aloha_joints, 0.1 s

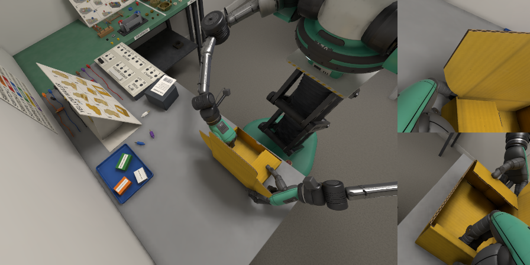R joints 72 33 -82 82 101 -61 -59, 483 -33 834, 1 -3 -100, -14 99 -3, 5, tips 14 34 124, 23 53 125, 6 53 125, -10 43 56, -22 41 51. L joints 36 66 -54 103 97 -26 51, 496 166 861, -3 -89 -46, -92 -15 36, 93, tips 16 5 124, 24 -102 125, 6 -103 125, -10 -40 66, -21 -39 59. Torso joints 267. Base. Camera 713 237 1559, -20 -45 -87, -81 57 -12
[0.625, 1.147, -0.944, 1.791, 1.697, -0.445, 0.884, 0.96, 0.016, 0.005, 0.124, 0.024, -0.102, 0.125, 0.006, -0.103, 0.125, -0.010, -0.040, 0.066, -0.021, -0.039, 0.059, 1.257, 0.573, -1.432, 1.434, 1.761, -1.061, -1.031, 0.05, 0.014, 0.034, 0.124, 0.023, 0.053, 0.125, 0.006, 0.053, 0.125, -0.010, 0.043, 0.056, -0.022, 0.041, 0.051, 0.267, 0.000, 0.000, 0.000]

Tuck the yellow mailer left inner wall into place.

[0.627, 1.141, -0.946, 1.782, 1.694, -0.447, 0.876, 0.95, 0.011, 0.003, 0.124, 0.024, -0.102, 0.125, 0.006, -0.102, 0.126, -0.010, -0.040, 0.066, -0.022, -0.039, 0.059, 1.309, 0.515, -1.499, 1.420, 1.657, -1.105, -0.918, 0.00, 0.014, 0.048, 0.120, 0.022, 0.048, 0.123, 0.006, 0.048, 0.123, -0.010, 0.042, 0.057, -0.021, 0.041, 0.051, 0.266, 0.000, 0.000, 0.000]
